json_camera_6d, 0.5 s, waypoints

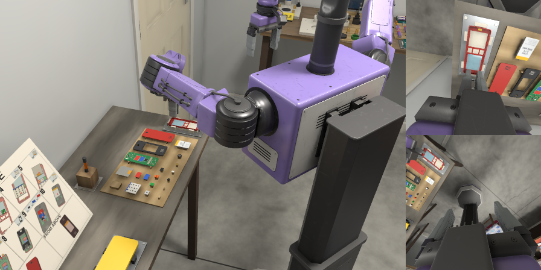R 199 -290 1387, -3 80 61, 82 -33 47, 94. L -110 -88 1586, -3 80 60, -28 57 -77, 13. Base. Camera 962, 3 -80 -61
{"right": {"position": [0.199, -0.290, 1.387], "rotation": [-0.574, -0.508, 0.643, 0.819, -0.331, 0.469], "gripper": 0.094}, "left": {"position": [-0.110, -0.088, 1.586], "rotation": [0.961, 0.187, -0.206, -0.277, 0.572, -0.772], "gripper": 0.013}, "base": [0.000, 0.000, 0.000]}

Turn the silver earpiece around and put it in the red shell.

{"right": {"position": [0.199, -0.289, 1.386], "rotation": [-0.574, -0.508, 0.643, 0.819, -0.331, 0.469], "gripper": 0.094}, "left": {"position": [-0.110, -0.072, 1.600], "rotation": [0.961, 0.182, -0.206, -0.274, 0.578, -0.768], "gripper": 0.011}, "base": [0.000, 0.000, 0.000]}
